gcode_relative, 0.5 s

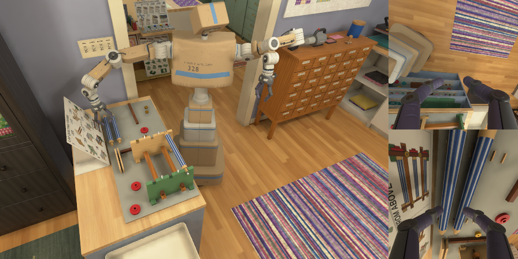R 315 -632 84, 14 26 -96, -53 83 15, 34, tips 0 -26 146, 0 25 146. L 320 350 320, 17 0 -99, 79 60 14, 34, tips 0 26 146, 0 -25 147. Base. Camera 1452 -70 1116, -73 1 -69, -1 100 3

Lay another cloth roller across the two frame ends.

T1 G91 G1 X-3.2 Y-13.2 Z-10.2 A1.1 B0.9 C-5.7 S34.9
T2 G91 G1 X0.0 Y0.3 Z-0.1
